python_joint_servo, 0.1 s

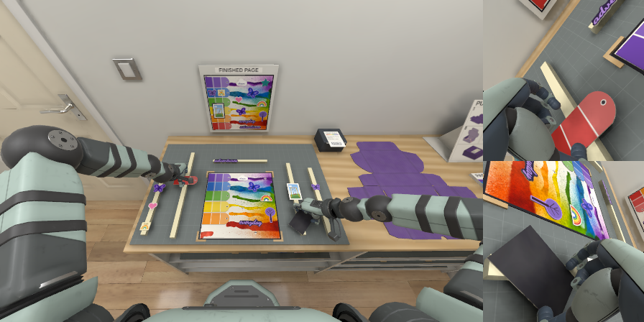R joints 116 62 20 119 6 5 -99, 402 -247 27, -1 0 -100, 66 75 -1, 34, tips 13 7 95, 13 71 94, 5 36 62, -8 34 55. L joints 114 25 17 96 12 18 -24, 570 250 42, 0 -1 -100, -100 -1 0, 32, tips 13 -9 91, 13 -69 92, 5 -37 62, -9 -34 55. Torso joints 774. Base. Head 0 50. Camera 131 0 683, 64 0 -76, 0 -100 0
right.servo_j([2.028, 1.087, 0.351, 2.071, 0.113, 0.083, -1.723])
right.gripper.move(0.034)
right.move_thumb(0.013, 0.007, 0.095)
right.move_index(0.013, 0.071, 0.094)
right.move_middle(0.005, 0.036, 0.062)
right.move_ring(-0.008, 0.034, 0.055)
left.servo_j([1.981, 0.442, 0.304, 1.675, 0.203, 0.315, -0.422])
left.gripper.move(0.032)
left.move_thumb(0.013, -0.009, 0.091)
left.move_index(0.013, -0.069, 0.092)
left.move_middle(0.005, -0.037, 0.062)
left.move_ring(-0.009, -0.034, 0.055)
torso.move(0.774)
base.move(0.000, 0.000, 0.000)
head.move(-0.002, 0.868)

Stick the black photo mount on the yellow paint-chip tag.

right.servo_j([2.023, 1.081, 0.350, 2.067, 0.117, 0.085, -1.720])
right.gripper.move(0.019)
right.move_thumb(0.013, 0.014, 0.094)
right.move_index(0.013, 0.064, 0.093)
right.move_middle(0.005, 0.036, 0.058)
right.move_ring(-0.008, 0.034, 0.052)
left.servo_j([1.983, 0.442, 0.305, 1.676, 0.204, 0.314, -0.421])
